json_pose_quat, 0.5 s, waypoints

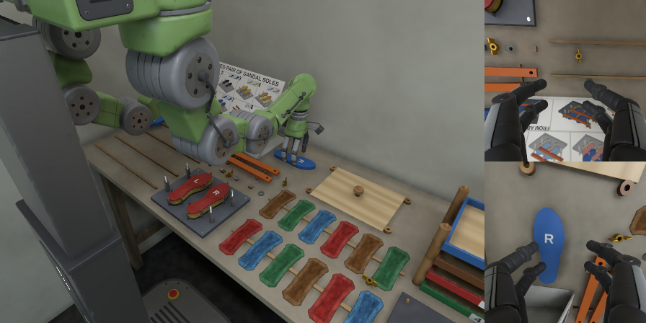R 598 -123 57, -1 0 -100, -98 -21 1, 71, tips 18 -47 147, 18 40 147, -18 39 147, -18 -40 147. L 471 197 125, 0 0 -100, -1 100 0, 55, tips 18 36 146, 18 -36 146, -18 -36 146, -18 36 146. Base. Camera -216 -621 709, 59 55 -59, 67 -74 -1
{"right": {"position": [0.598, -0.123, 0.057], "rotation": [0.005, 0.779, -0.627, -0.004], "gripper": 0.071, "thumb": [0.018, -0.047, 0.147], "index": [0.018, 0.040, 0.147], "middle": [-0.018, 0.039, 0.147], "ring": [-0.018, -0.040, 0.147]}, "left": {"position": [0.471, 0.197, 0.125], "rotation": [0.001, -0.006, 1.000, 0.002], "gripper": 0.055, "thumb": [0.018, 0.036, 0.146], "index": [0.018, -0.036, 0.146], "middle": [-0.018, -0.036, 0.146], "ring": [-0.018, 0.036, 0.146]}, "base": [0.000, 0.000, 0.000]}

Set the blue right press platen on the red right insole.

{"right": {"position": [0.625, -0.093, 0.045], "rotation": [0.001, 0.734, -0.679, 0.001], "gripper": 0.051, "thumb": [0.018, -0.038, 0.147], "index": [0.018, 0.030, 0.146], "middle": [-0.018, 0.031, 0.146], "ring": [-0.018, -0.031, 0.146]}, "left": {"rotation": [-0.001, -0.002, 1.000, 0.000], "thumb": [0.018, 0.035, 0.146], "index": [0.018, -0.035, 0.147]}, "base": [-0.001, 0.000, 0.000]}
